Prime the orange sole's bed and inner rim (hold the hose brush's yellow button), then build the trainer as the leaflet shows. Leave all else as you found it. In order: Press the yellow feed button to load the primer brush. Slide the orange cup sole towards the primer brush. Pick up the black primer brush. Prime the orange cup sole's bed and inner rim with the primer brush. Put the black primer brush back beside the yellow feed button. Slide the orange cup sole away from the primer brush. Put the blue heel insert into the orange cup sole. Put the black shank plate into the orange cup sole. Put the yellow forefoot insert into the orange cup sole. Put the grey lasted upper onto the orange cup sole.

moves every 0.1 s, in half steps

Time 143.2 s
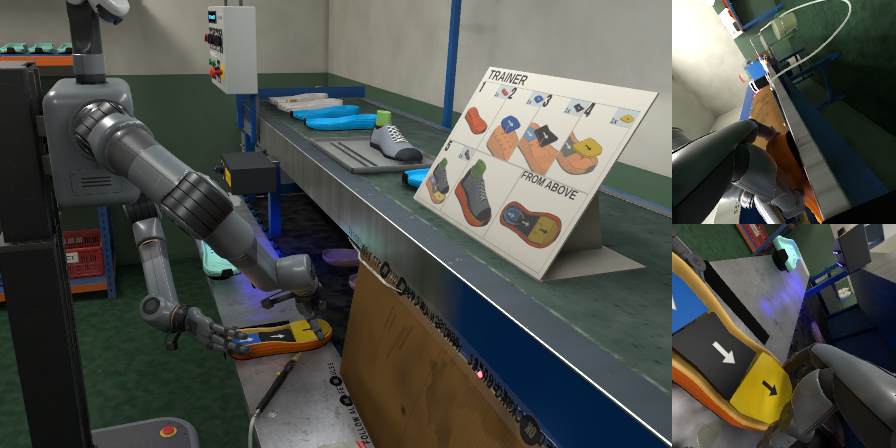C519 R490675570538592505483501598061t516490623i528593626m506544575r487540566e444574484 L448678559595517528470510595093t522484623i529396624m506353607r479360602e368627641

Ri500502500
hold
hold
R500502500
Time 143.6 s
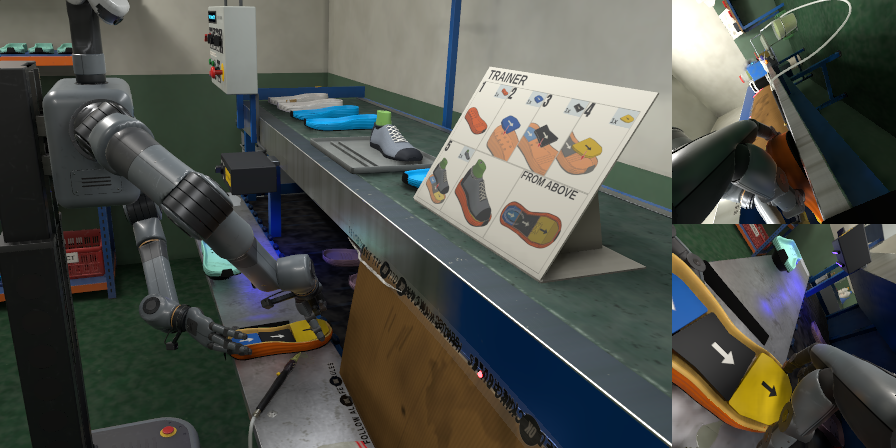C519 R490675570538592506483501598061t516490623i528592627m506544575r487540566e443574484 L448678559595517527471510595093t522484623i529396624m506353607r479360602e368626641

hold
hold
hold
Ri500504499
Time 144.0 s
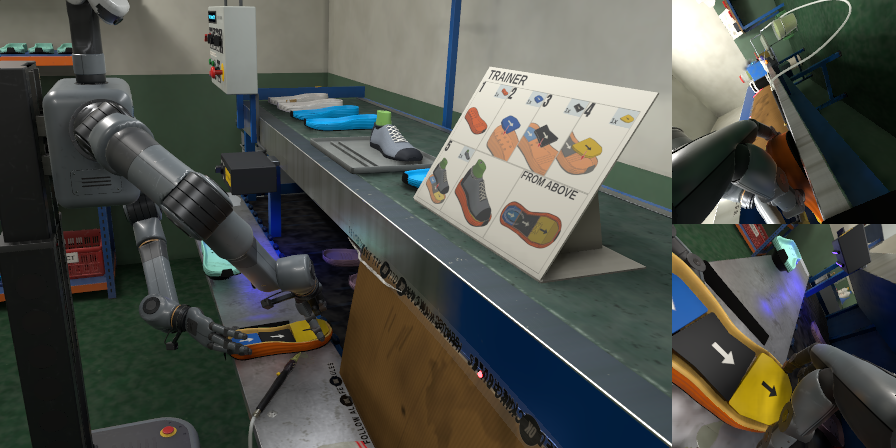C519 R490675570538592506483501598061t516490623i528592627m506544575r487540566e443574484 L448678559595517527471510595093t522484623i529396624m506353607r479360602e368626641

hold
hold
hold
hold
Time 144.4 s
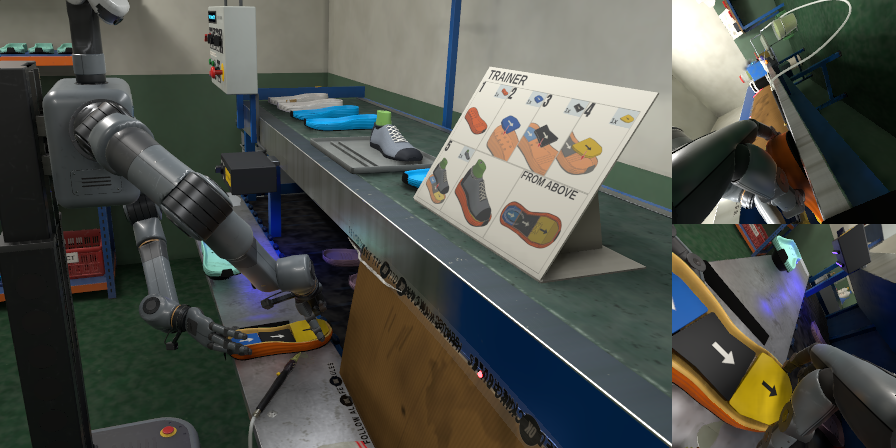C519 R490675570538592506483501599061t516490623i528593626m506544575r487540566e443574484 L448678559595517527471510595093t522484623i529396624m506353607r479360602e368626641

R500500502
hold
Ri500503500
hold
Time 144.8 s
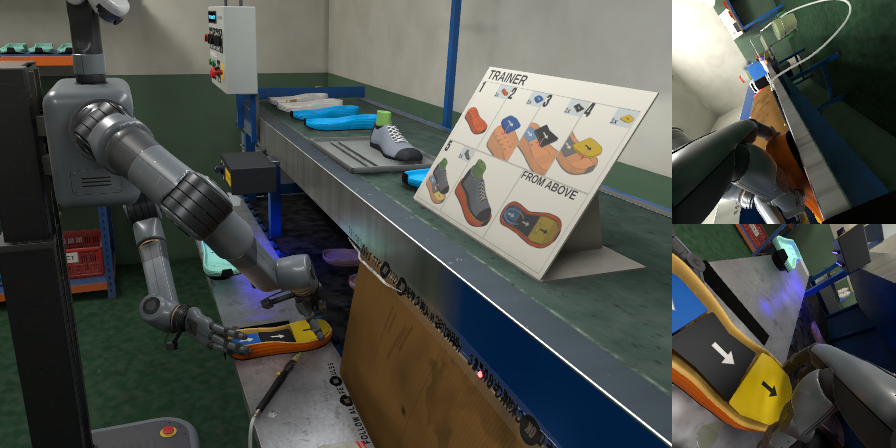C519 R490675570538592506483501599061t516490623i528592627m506544575r487540566e443574484 L448678559595517527471510595093t522484623i529396624m506353607r479360602e368626641

hold
hold
hold
Ri500505499
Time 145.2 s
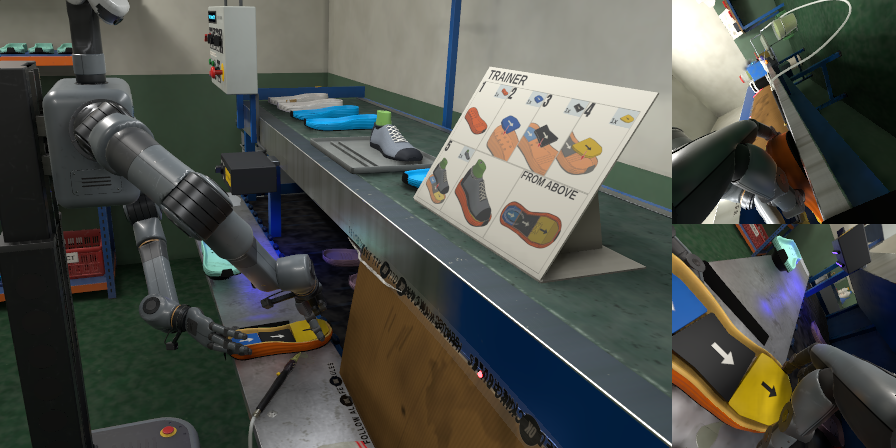C519 R490675570538592506483501598061t516490623i528592627m506544575r487540566e443574484 L448678559595517527471510595093t522484623i529396624m506353607r479360602e368626641

hold
Ri501506498
hold
Ri501506499
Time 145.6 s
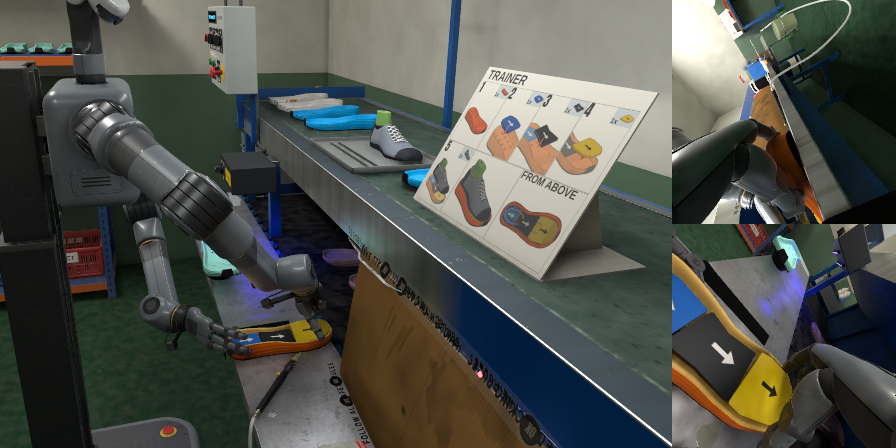C519 R490675570538592505483501598061t516490623i528593626m506544575r487540566e443574484 L448678559595517527471510595093t522484623i529396624m506353607r479360602e368626641

hold
hold
Ri500505499
hold
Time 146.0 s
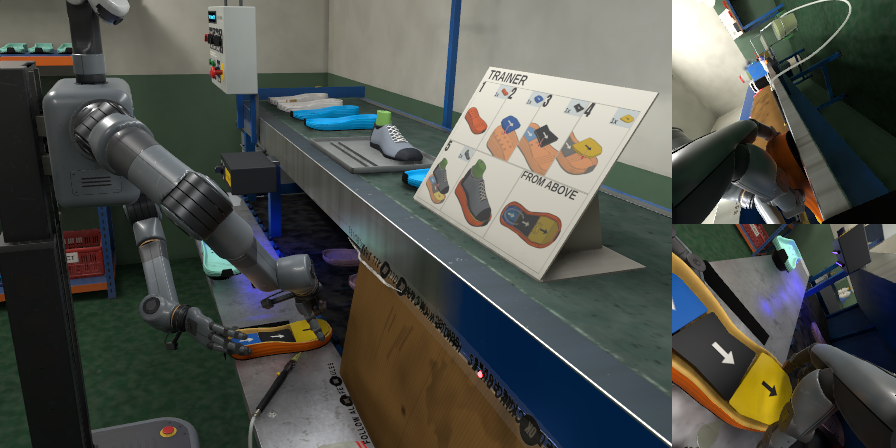C519 R490675570538592505483501598061t516490623i528593627m506544575r487540566e443574484 L448678559595517527471510595093t522484623i529396624m506353607r479360602e368626641

R500490502
R500470502
R496448506500504502500i500504499
R491430511502512502500i500504499
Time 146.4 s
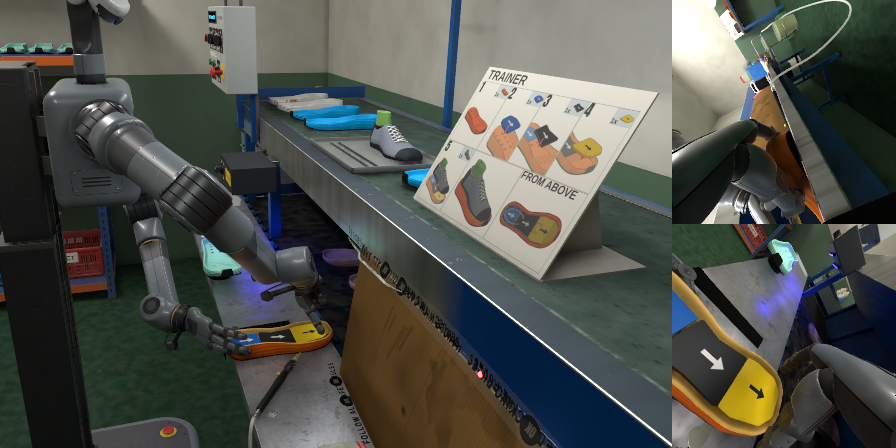C519 R490669571537593505484501599063t516490623i528597626m506544575r487540566e443570482 L448678559595517527471510595093t522484623i529396623m506353607r479360602e368626641

R481414521506518504500i500504499
R473408527508526506500e468490468
R472404534508530506500i500502500
R472404537508530506500
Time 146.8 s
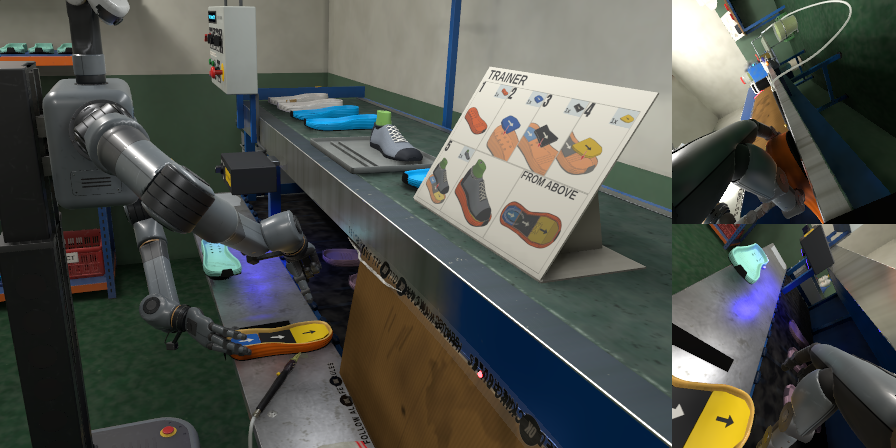C519 R484650577535594504502496600065t516490623i529602625m506544575r487540566e437568476 L448678559595517526472510595093t522484623i529396623m506353607r479360602e369627641

R474402535508530506500
R476402533508530506500
R480400533508528506500
R484398533508528506500
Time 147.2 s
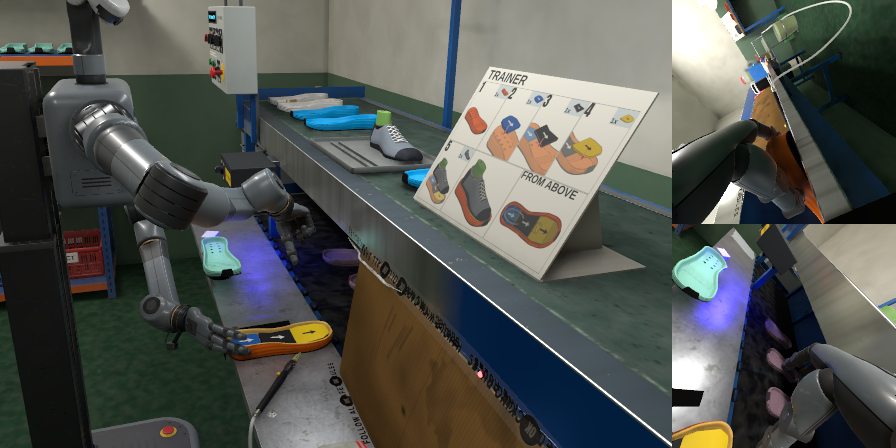C519 R479629584532595502524490597066t516490623i529602625m506544575r487540566e436566475 L448678559595517526472510595093t522484623i529396623m506353607r479360602e369627641

R487414525508524506500
R493444516504516504500
R496464508502510502500
R495470512e509508510
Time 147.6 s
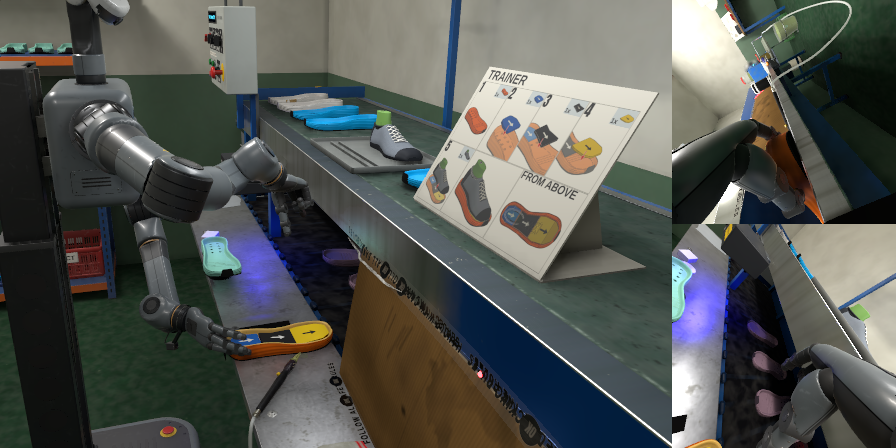C519 R477615588529596501537487592066t516490623i529602625m506544575r487540566e438564476 L448678559595517526472510595093t522484623i529396623m506353607r479360602e369627641

R495470516502504500500e491590518
R498470508504508500500e466660534
R502472498502512502500e457666550
R502462500502512502500e462652582
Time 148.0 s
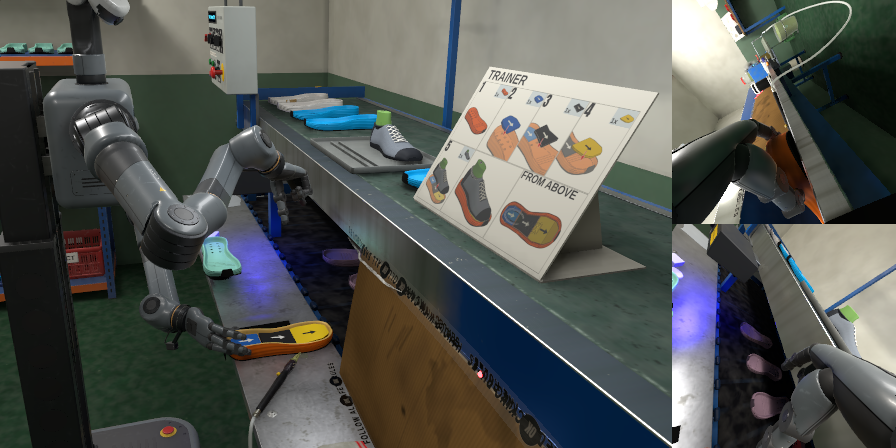C519 R476608590528596502542486590065t516490623i529602625m506544575r487540566e433590483 L448678559595517526472510595093t522484623i529396623m506353607r479360602e369627641

R500450506502514502500e472634612
R497442510502516504500e490596617
R495432516504518504500e521546601
R493416522506522504500e553502587
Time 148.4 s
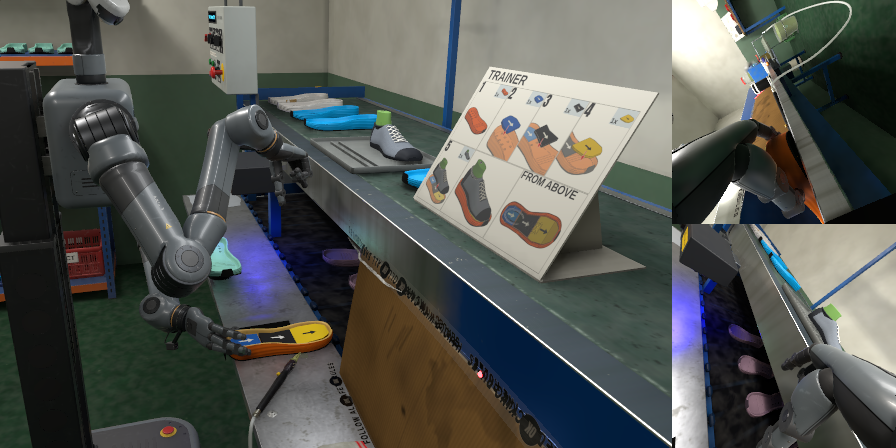C519 R476595592526597502552484584065t516490623i529602625m506544575r487540566e431610505 L448678559595517526472510595093t522484623i529396623m506353607r479360602e369627641

R493400524506526504500e574474584
R493394526506526506500
R493396528506526506500
R496396530508526506500e580418566
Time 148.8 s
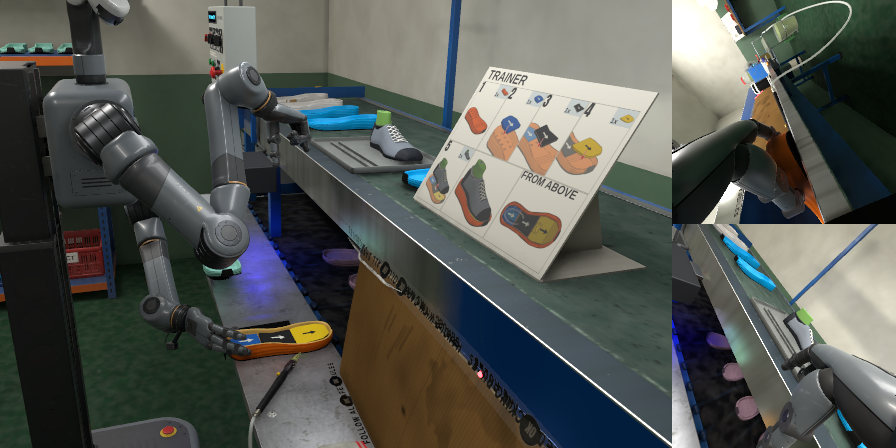C519 R474574597523597502568483572065t516490623i529602625m506544575r487540566e447602523 L448678559595517526472510595093t522484623i529396623m506353607r479360602e369627641

R504402538508526506500e583382526
R521412549508526504500e573370514
R539428562508526504500e553382521
R554452575508522506500e535398524
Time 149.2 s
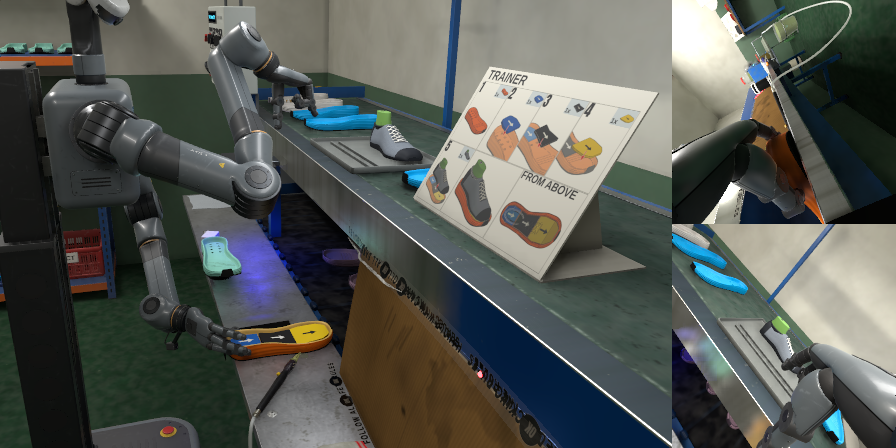C519 R478555608520598503581482556065t516490623i529602625m506544575r487540566e462576530 L448678559595517526472510595093t522484623i529396623m506353607r479360602e369627641

R562472581506518504500e525404517
R568484583506516502500e517414521
R572488580508516502500e508438542
R572492580506514504500
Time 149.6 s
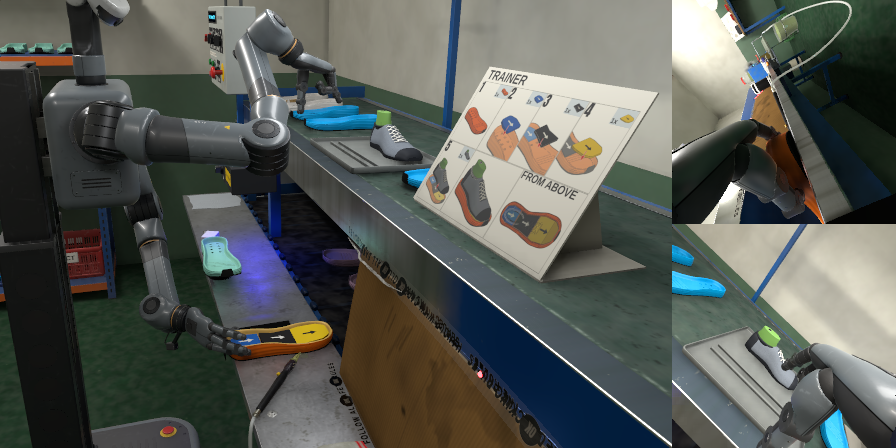C519 R492550625518598504589482543065t516490623i529602625m506544575r487540566e466558536 L448678559595517526472510595093t522484623i529396623m506353607r479360602e369627641

R576496580506512502500
R582500574506510502500
R588502566504508500500
R593504555504506498500
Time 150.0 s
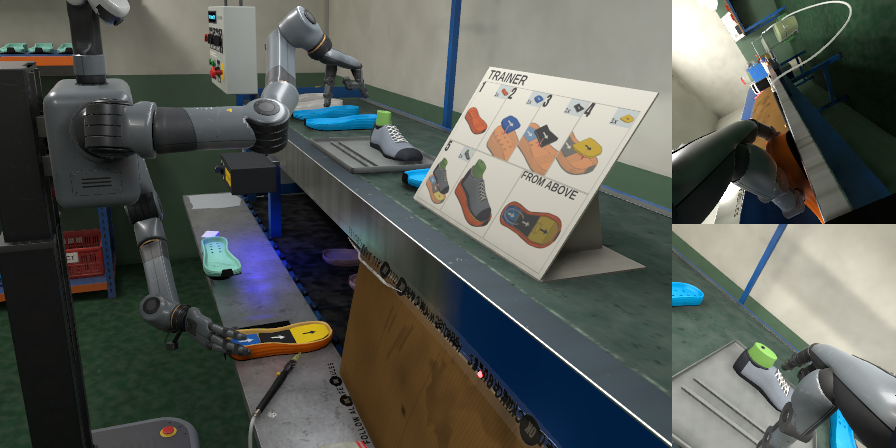C519 R509549641515599505593484534065t516490623i529602625m506544575r487540566e464551551 L448678559595517526472510595093t522484623i529396623m506353607r479360602e369627641

R597508547
R596512539502500498500
R588514531
R567512523
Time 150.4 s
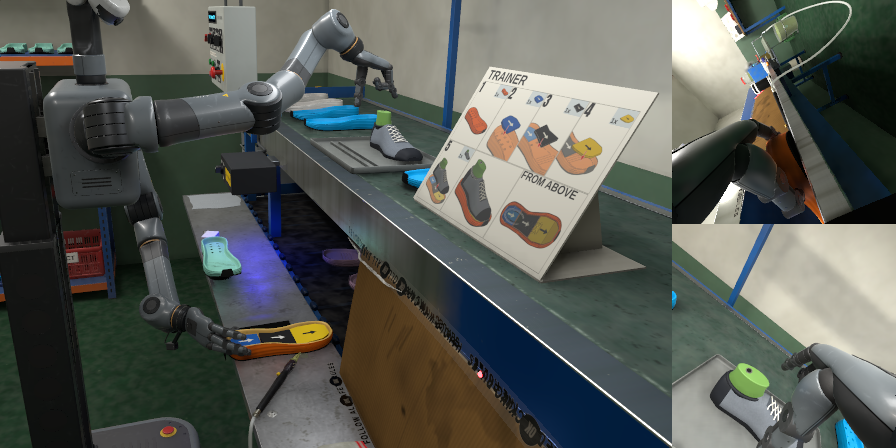C519 R529550649515599506593483532065t516490623i529602625m506544575r487540566e459544565 L448678559595517526472510595093t522484623i529396623m506353607r479360602e369627641

R543510514
R520506507
hold
hold
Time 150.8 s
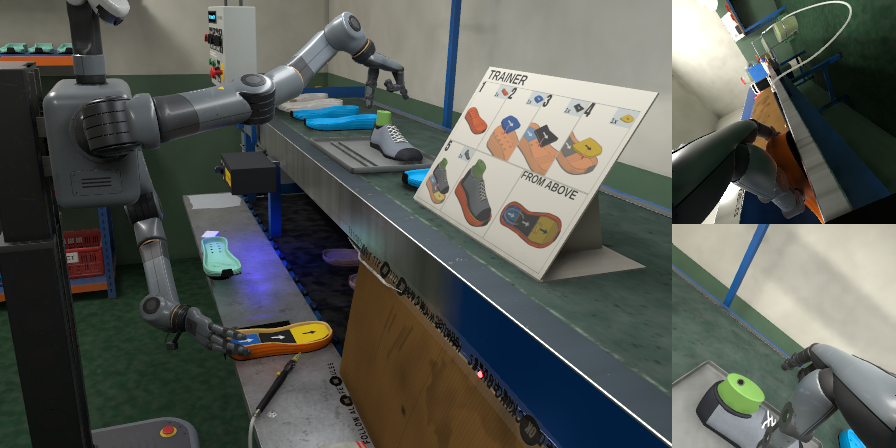C519 R534550651516598506593482533065t516490623i529602625m506544575r487540566e456541570 L448678559595517526472510595093t522484623i529396623m506353607r479360602e369627641

hold
R502502500
hold
Rm500500502r500500501
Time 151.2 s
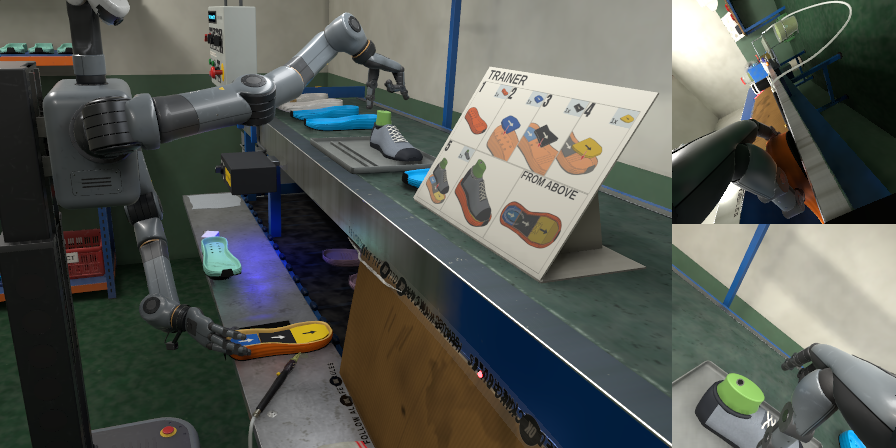C519 R534551651517598506593482533065t516490623i529602625m506544575r487540566e456542570 L448678559595517526472510595093t522484623i529396623m506353607r479360602e369627641

Rt500499500i500502500m500502517r500499510
Rt500498499i500503499m500520538r500506532
Rt501497499i500503499m500552544r498537551
Ri500503499m500554530r495562541
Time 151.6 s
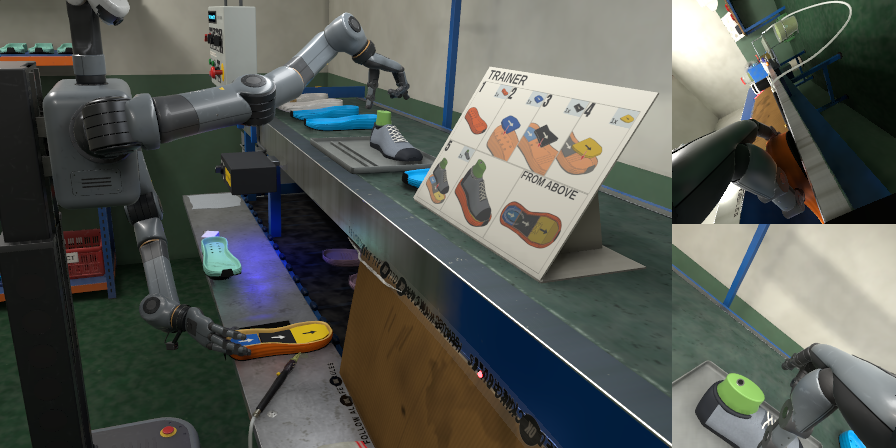C519 R534551651517598506593482533079t517488622i529603624m506565615r487548603e456542570 L448678559595517526472510595093t522484623i529396623m506353607r479360602e369627641

Rm500541509r496551520
Rm500519500r497532501
Rr499514498
Rt500501500i500498500m500499499r500504498
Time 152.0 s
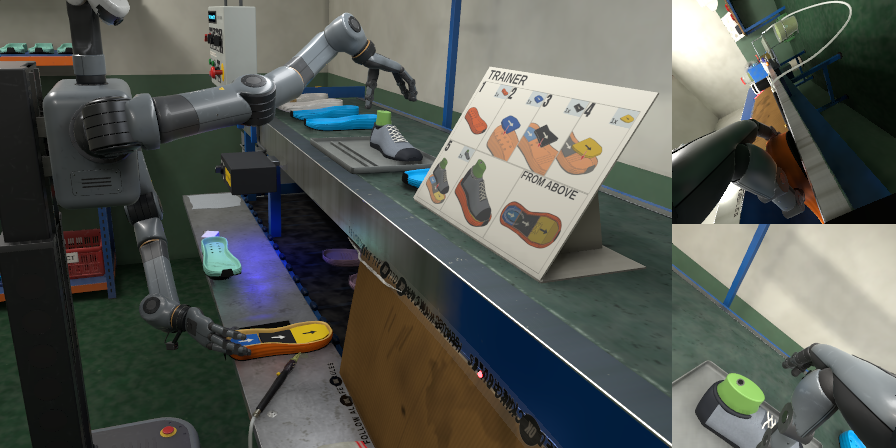C519 R534551651517598506593482533096t517487622i529606624m506606625r482605622e456542570 L448678559595517526472510595093t522484623i529396623m506353607r479360602e369627641

R498514500500502500500t500506502i499493501m500491500r501493499
R498532500t500510502i499492501m500495500r501491500
R498548500500504500500i499494500m500495500r500496500
R498554500500504500500i500498501m500499500r500498500
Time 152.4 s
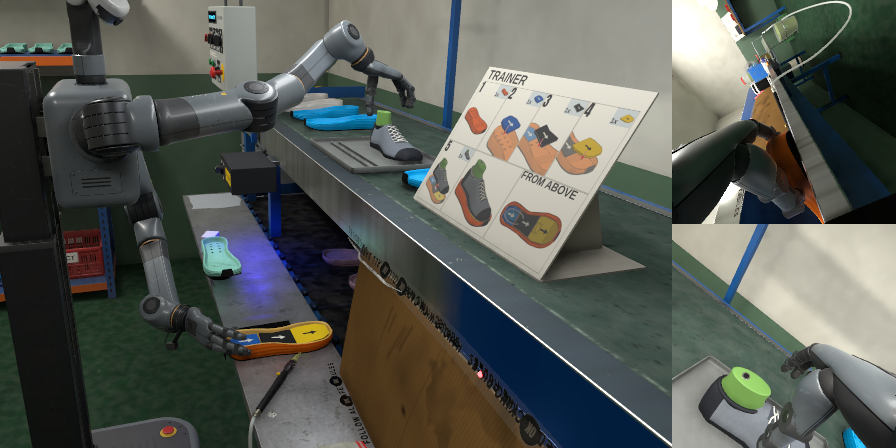C519 R534557651517598506593482531085t517496624i528597625m506599625r483598621e457546568 L448678559595517526472510595093t522484623i529396623m506353607r479360602e369627641

R500556500500504502500t499499500i500499500m500499500
R502552502t499502500i500497500m500499500
R504548502t500510501i499493500m500496500r500499500
R506544502t500499500i500501500m500499500
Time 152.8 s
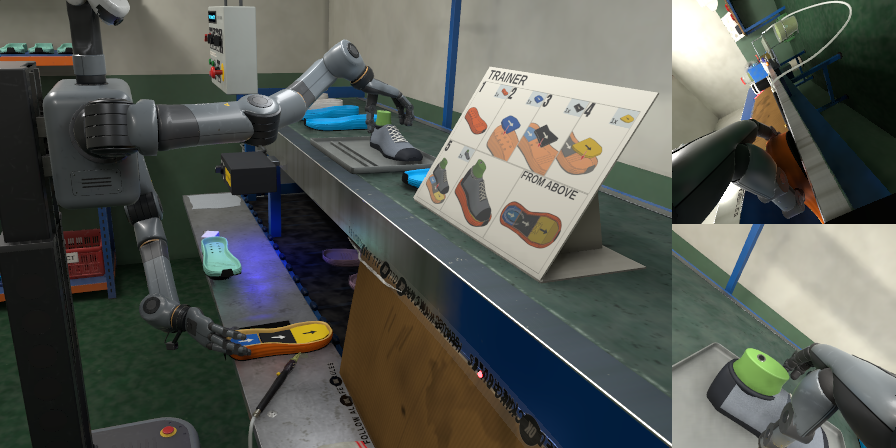C519 R534568652516599506594483530078t517500624i528593625m506597624r483597621e458553567 L448678559595517526472510595093t522484623i529396623m506353607r479360602e369627641

R506540502t500497499m500499500
R506534502
R504524502
hold
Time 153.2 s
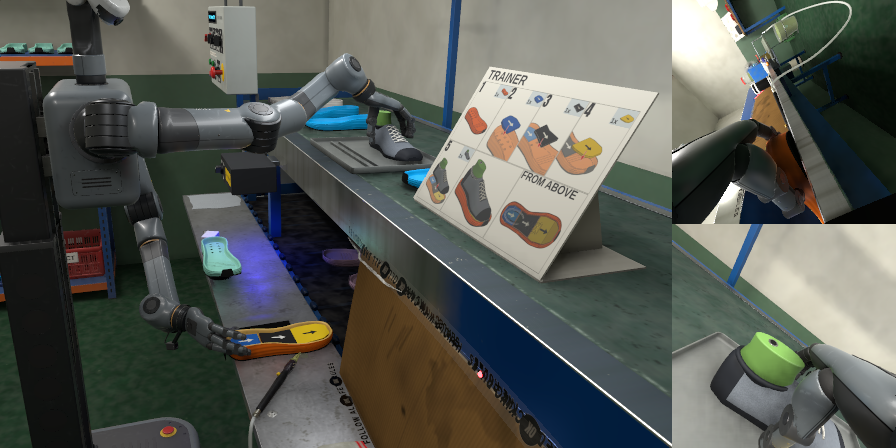C519 R536575652516599506594483530082t517498624i528596625m506596624r483596621e458556567 L448678559595517526472510595093t522484623i529396623m506353607r479360602e369627641

hold
hold
hold
hold
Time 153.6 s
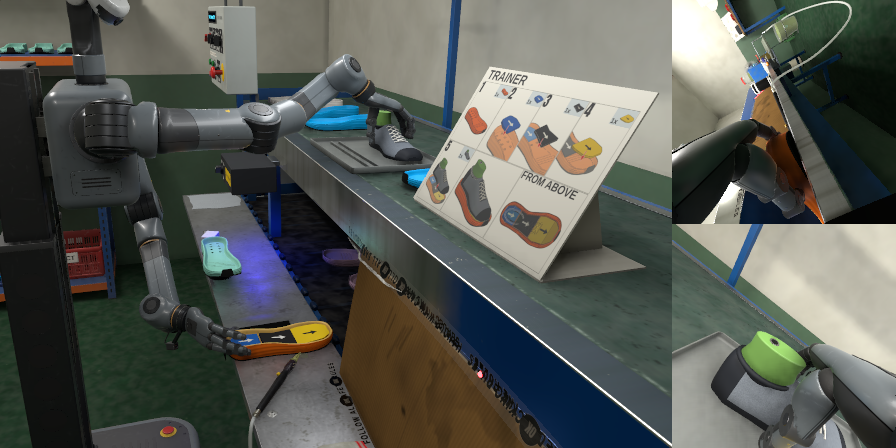C519 R536575652516599506594483530082t517497623i528596625m506596624r483596621e458556567 L448678559595517526472510595093t522484623i529396623m506353607r479360602e369627641

hold
R500498498
hold
hold
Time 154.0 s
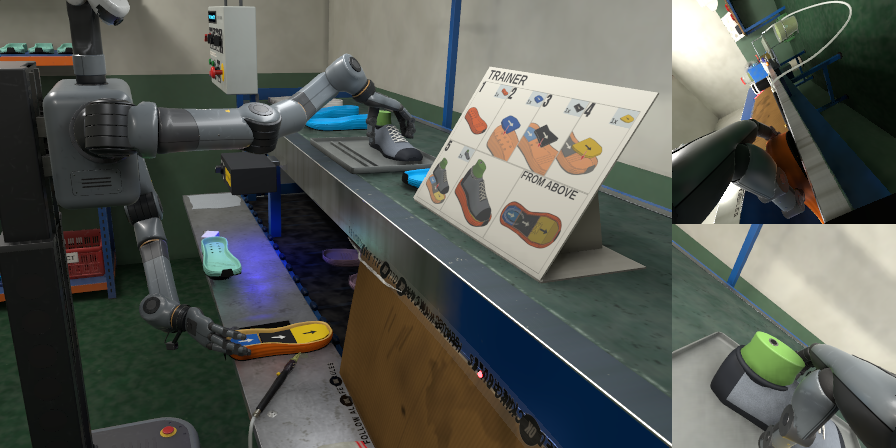C519 R536575652516599506594483530082t517497623i528596625m506596624r483596621e458556566 L448678559595517526472510595093t522484623i529396623m506353607r479360602e369627641

hold
Rt500505500i500497500m500495500r500496500
Rt500506500i500496500r500495500
Rt500506500i500496500m500495500r500495500
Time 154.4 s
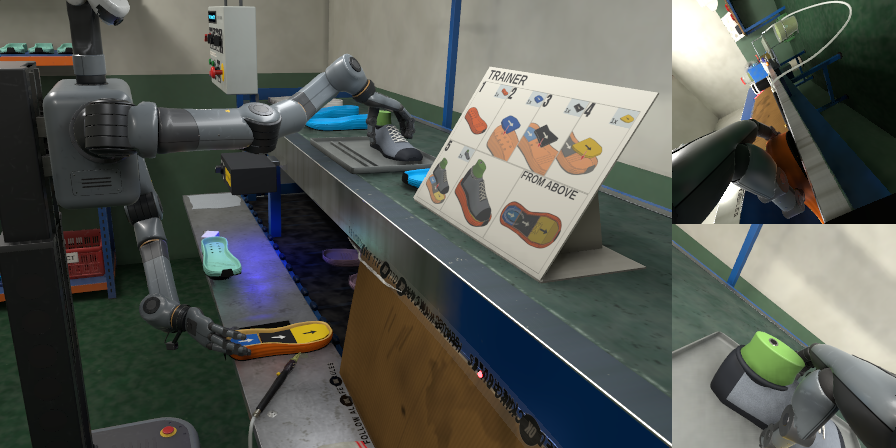C519 R536575652516599506594483530075t517501623i528593625m506593624r483593621e458556566 L448678559595517526472510595093t522484623i529396623m506353607r479360602e369627641

Rt500505500i500496500m500495500r500495500
Rt500505500i500496500m500495500r500495500
Rt500505500i500496500m500495500r500495500
Rt500505500i500496500m500495500r500495500
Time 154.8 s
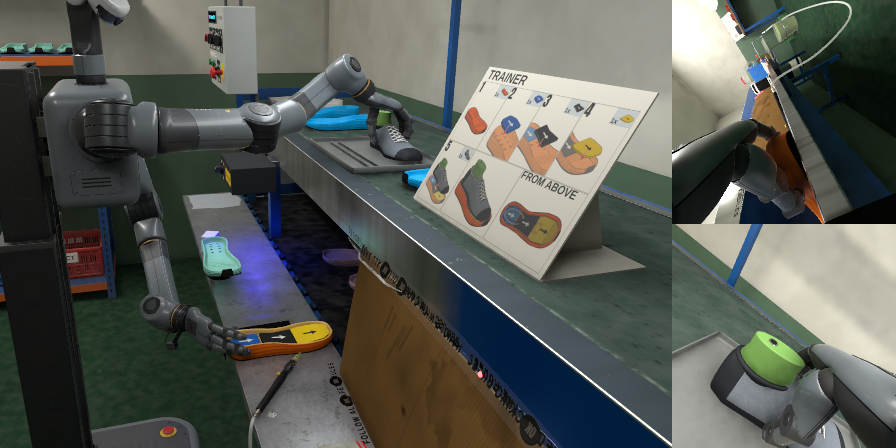C519 R536575652516599506594483530063t517507623i527588625m506587625r484587621e458556566 L448678559595517526472510595093t522484623i529396623m506353607r479360602e369627641

Rt500505500i500496500m500495500r500495500
Rt500505500i500496500m500495500r500495500
Rt500499500i500496500m500495500r500495500
Ri500496500m500495500r500495500
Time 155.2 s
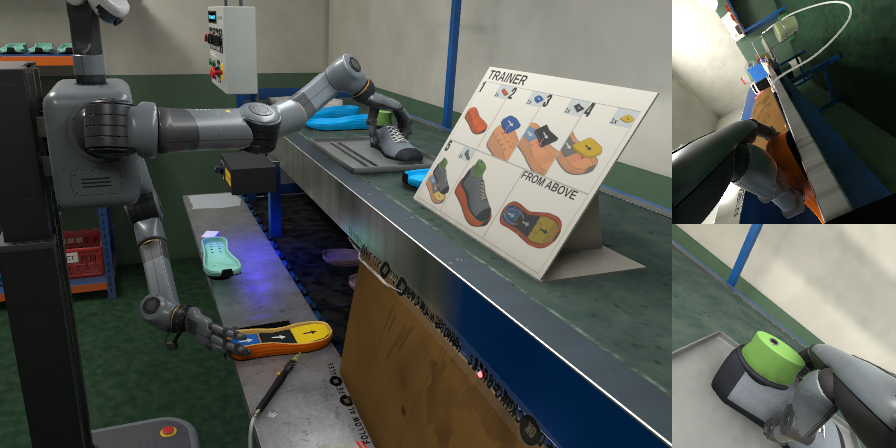C519 R535575652516599506594483530055t517510624i527583625m506580625r484581621e458556566 L448678559595517526472510595093t522484623i529396623m506353607r479360602e369627641

Ri500496500m500495500r500500499
Ri500495500m500495500r500501500
Ri500495500m500501500
Ri499495500m500501500
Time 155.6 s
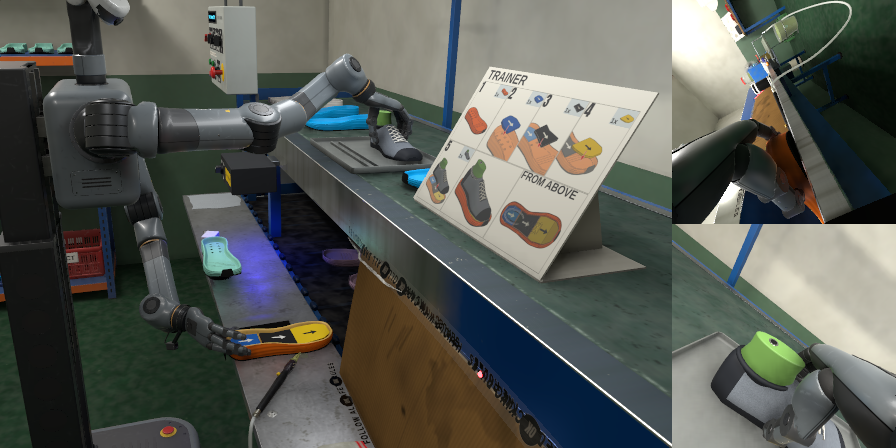C519 R536575652516599506594483530052t517508623i526578625m506577625r484581621e458556566 L448678559595517526472510595093t522484623i529396623m506353607r479360602e369627641

Ri499494500
Rt501513499i500493499m500496499r500498500
Rt502529496i499486497m500491498r500496500
Rt503543490i498478494m500488497r500494499
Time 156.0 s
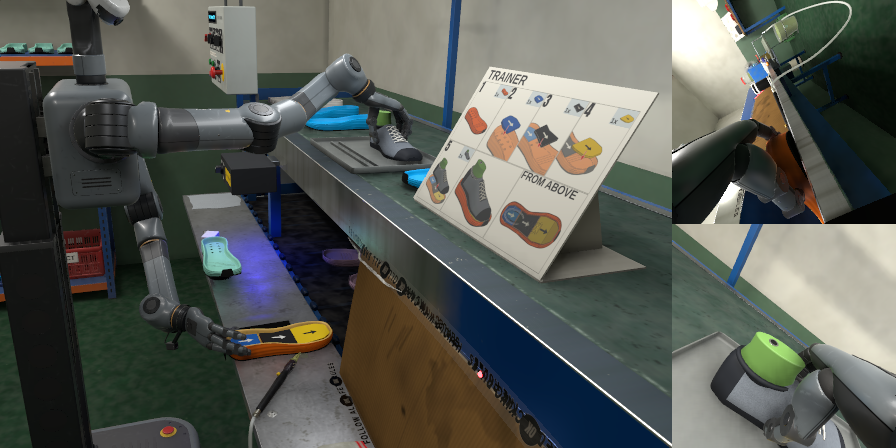C519 R535575652516599506594483530048t517511623i526575625m506576624r484580621e458556566 L448678559595517526472510595093t522484623i529396623m506353607r479360602e369627641

Rt504542489i498477493m500488497r500494499
Rt504542488i498474492m500485496
R500502500r500494499
R500496500
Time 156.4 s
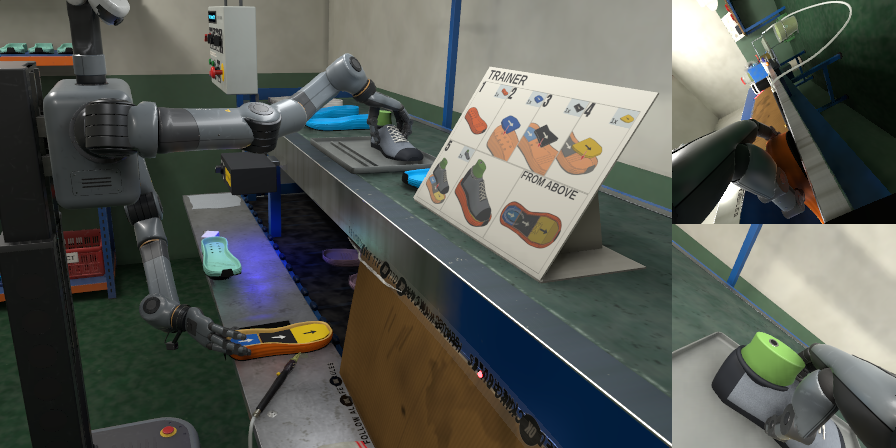C519 R536575652516599506594483530046t516513624i526575625m506576624r485579621e458556567 L448678559595517526472510595093t522484623i529396623m506353607r479360602e369627641

R498478500
R492460494500500498500
R471448483500496498500
R444450467500494498500e527506439
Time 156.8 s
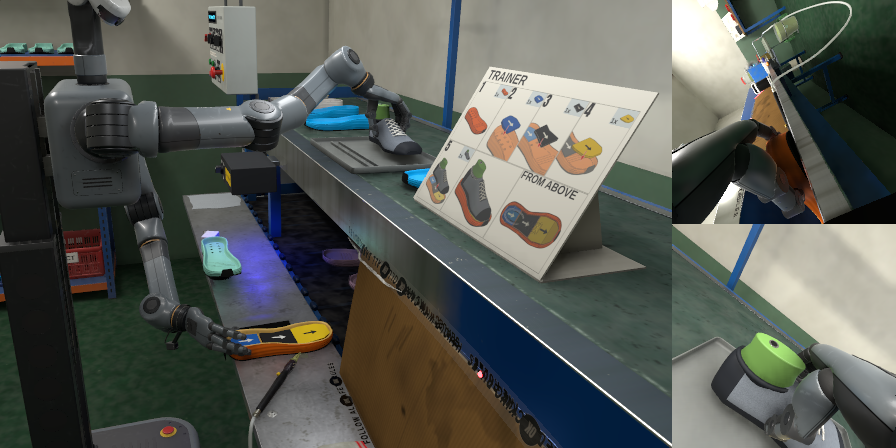C519 R533569651516599506594483531046t516512624i526575625m506575624r485578621e459555564 L448678559595517526472510596093t522484623i529396623m506353607r479360602e369627641

R423464452500490500500
R409480445500488500500
R405488443500488500500
R403488445500488502500t505543487i498475493
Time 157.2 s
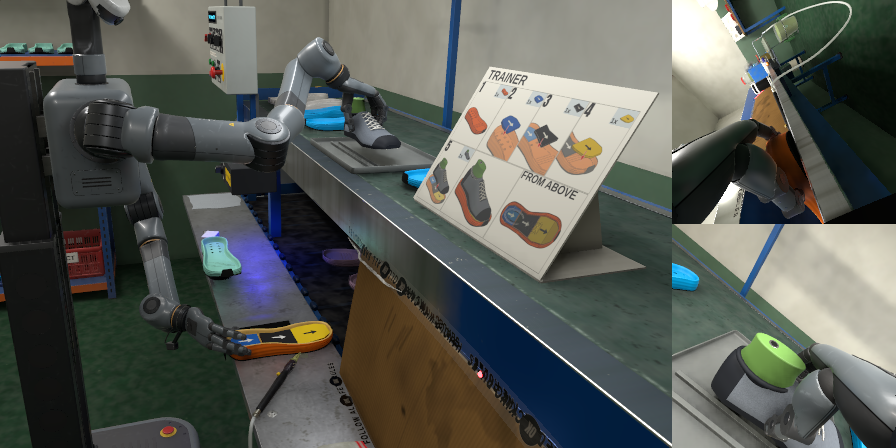C519 R515565640516598507591482538046t516512624i526574624m506575624r485578621e464562547 L448678559595517526472510596093t522484623i529396623m506353607r479360602e369627641

R403486445500486502500e505526438
R403488445500486502500e501524440
R405492441498488502500e497526444
R409500439498488502500e493532444
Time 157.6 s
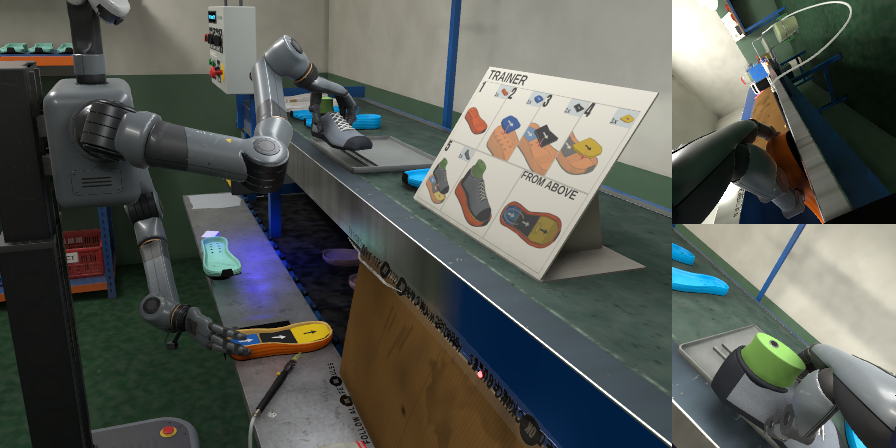C519 R495564628515598509587482547046t517512624i526574625m506575624r485578621e464569534 L448678559595517526472510595093t522484623i529396623m506353607r479360602e369626641

R414510434498488500500e489536442
R420522430498488500500e484536433
R428532426500488502500
R438546425500486502500
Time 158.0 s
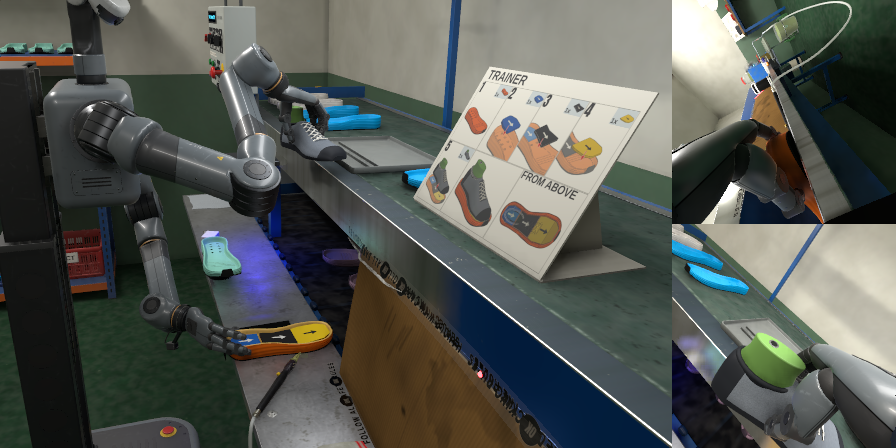C519 R478569614514598511582482554046t517512624i526574625m506575624r485578621e460577519 L448678559595517526472510596093t522484623i529396623m506353607r479360602e369627641

R452562432498482502500
R467572442498480502500e426610454
R482576453498480502500e387676522
R494582458498480502500e355682562
